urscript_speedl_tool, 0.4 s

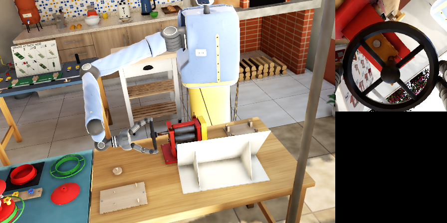R -182 890 1234, 98 3 19, -11 -71 70, 152, tips 0 -90 177, 15 87 179, -15 87 178. Base. Camera 1039, -6 52 85, 99 11 0

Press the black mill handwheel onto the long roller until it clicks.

speedl(in_tool([-0.001, -0.001, 0.024, 0.00, 0.00, 0.00]), a=5)
rq_move(21)
set_thumb([0.000, 0.000, 0.000])
set_index([0.000, 0.000, 0.000])
set_middle([0.000, 0.000, 0.000])
set_base([0.000, 0.000, 0.000])
